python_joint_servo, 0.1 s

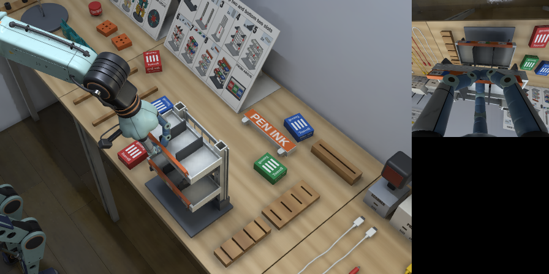R joints 58 40 57 14 63 -120, 395 -572 1129, 25 -18 -95, 53 85 -2, 3, tips 0 -7 146, 6 2 146, -14 7 147. Torso joints 298. Base. Camera 44 -1197 2062, 39 48 -79, 77 -64 -1
arm.servo_j([1.020, 0.694, 0.999, 0.236, 1.100, -2.098])
arm.gripper.move(0.003)
arm.move_thumb(0.000, -0.007, 0.146)
arm.move_index(0.006, 0.002, 0.146)
arm.move_middle(-0.014, 0.007, 0.147)
torso.move(0.298)
base.move(0.000, 0.000, 0.000)

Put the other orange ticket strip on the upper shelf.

arm.servo_j([1.009, 0.717, 0.950, 0.202, 1.142, -2.073])
arm.gripper.move(0.009)
arm.move_thumb(0.000, 0.009, 0.136)
arm.move_index(-0.014, -0.008, 0.131)
arm.move_middle(0.010, -0.006, 0.132)
